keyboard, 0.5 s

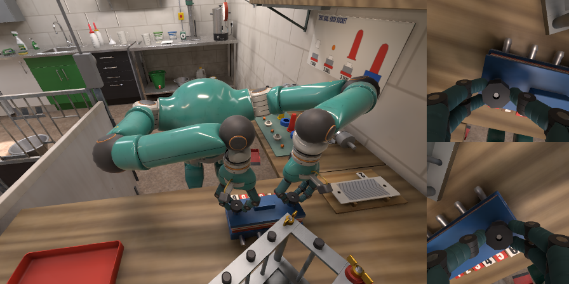R 41 451 317, 2 100 -1, -92 2 40, 25, tips 0 -21 145, 12 21 146, -12 22 146. L 197 452 338, 1 100 1, -95 1 -30, 25, tips 0 21 145, 12 -20 146, -12 -23 146. Base. Camera 552, -3 60 80, 100 5 0

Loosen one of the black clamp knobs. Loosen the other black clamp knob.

R> a1 w3 q64 x15 L> d2 s1 q64 x15
